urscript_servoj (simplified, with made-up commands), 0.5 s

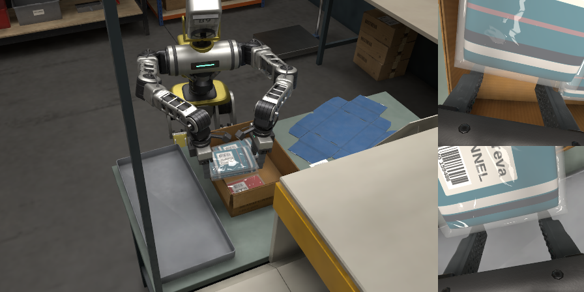R joints 105 7 -103 41 112 -91 -60, 592 -88 166, 0 8 -100, 100 4 0, 60. L joints 99 12 -87 47 97 -97 -51, 583 98 167, 0 -8 -100, -100 -5 0, 60. Torso joints 326. Base. Camera 1641 -250 1200, -74 15 -66, 20 98 0
right: servoj([1.8245, 0.1306, -1.8032, 0.7163, 1.9489, -1.5924, -1.0443])
right: rq_move(115)
left: servoj([1.7266, 0.2093, -1.5157, 0.8285, 1.6862, -1.6920, -0.8878])
left: rq_move(115)
set_torso([0.326])
set_base([0.000, 0.000, 0.0000])

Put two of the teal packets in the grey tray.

right: servoj([1.8240, 0.1252, -1.7987, 0.7174, 1.9564, -1.5881, -1.0368])
left: servoj([1.7263, 0.2048, -1.5115, 0.8315, 1.6923, -1.6856, -0.8822])
set_base([0.000, 0.000, -0.0452])
